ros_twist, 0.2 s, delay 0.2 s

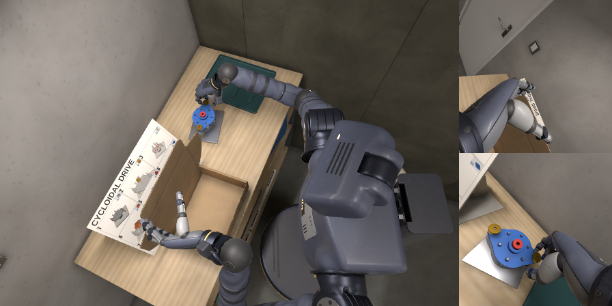R 462 -518 109, 0 0 -100, 99 -15 0, 20, tips 15 23 124, 16 74 126, 6 43 74, -10 40 66, -22 39 59. L 491 8 448, 54 -84 -5, -80 -53 27, 96, tips 15 12 123, 21 -106 124, 4 -106 125, -13 -107 122, -28 -104 102. Base. Camera 232 179 1198, 11 -39 -91, -99 -3 -11

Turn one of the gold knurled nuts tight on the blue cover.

right_twist: {linear: {x: -0.032, y: -0.037, z: -0.002}, angular: {x: 0.00, y: 0.00, z: 0.00}}
right_gripper: {position: 0.017}
right_thumb: {thumb_x: 0.000, thumb_y: 0.000, thumb_z: 0.000}
right_index: {index_x: -0.002, index_y: -0.006, index_z: 0.000}
right_middle: {middle_x: 0.000, middle_y: 0.000, middle_z: 0.000}
right_ring: {ring_x: 0.000, ring_y: 0.000, ring_z: 0.000}
right_little: {little_x: 0.000, little_y: 0.000, little_z: 0.000}
left_twist: {linear: {x: 0.000, y: 0.000, z: 0.000}, angular: {x: 0.00, y: 0.00, z: 0.00}}
left_gripper: {position: 0.096}
left_thumb: {thumb_x: 0.000, thumb_y: 0.000, thumb_z: 0.000}
left_index: {index_x: 0.000, index_y: 0.000, index_z: 0.000}
left_middle: {middle_x: 0.000, middle_y: 0.000, middle_z: 0.000}
left_ring: {ring_x: 0.000, ring_y: 0.000, ring_z: 0.000}
left_little: {little_x: 0.000, little_y: 0.000, little_z: 0.000}
cmd_vel: {linear: {x: 0.000, y: 0.000}, angular: {z: -0.01}}
